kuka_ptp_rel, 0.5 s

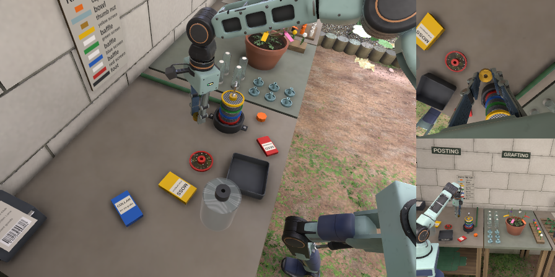R joints 39 58 35 67 -33 64 -52, 618 -221 114, 0 0 -100, 75 -66 0, 30. Torso joints 312. Base. Camera 468 301 666, 13 -62 -78, -95 -30 8

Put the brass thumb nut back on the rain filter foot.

PTP_REL {A1 11.87, A2 -5.52, A3 10.04, A4 1.86, A5 -3.10, A6 8.42, A7 -36.24}
GRIP(20.9)
SET_torso({t1 1.5})
